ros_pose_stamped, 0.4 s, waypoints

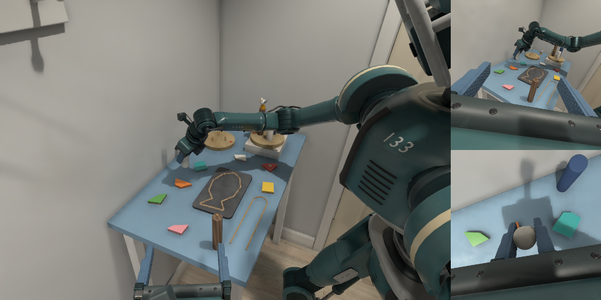R 593 -320 100, 44 -22 -87, -42 -91 1, 27. L 448 177 262, 20 -98 -7, -98 -20 -5, 110. Base. Camera 351 457 673, 9 -82 -56, -99 -12 2
right_pose: {position: {x: 0.5926, y: -0.3203, z: 0.0995}, orientation: {x: 0.944, y: -0.208, z: 0.248, w: 0.062}}
right_gripper: {position: 0.0266}
left_pose: {position: {x: 0.4477, y: 0.1765, z: 0.2624}, orientation: {x: 0.556, y: -0.475, z: 0.539, w: 0.418}}
left_gripper: {position: 0.1100}
base: {forward: 0.0000, left: 0.0000, turn_left: 0.000}

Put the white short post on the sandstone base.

right_pose: {position: {x: 0.5477, y: -0.4625, z: 0.0998}, orientation: {x: 0.885, y: -0.389, z: 0.232, w: 0.112}}
right_gripper: {position: 0.0006}
left_pose: {position: {x: 0.4476, y: 0.1764, z: 0.2625}, orientation: {x: 0.556, y: -0.475, z: 0.539, w: 0.418}}
base: {forward: -0.0001, left: 0.0000, turn_left: 0.000}
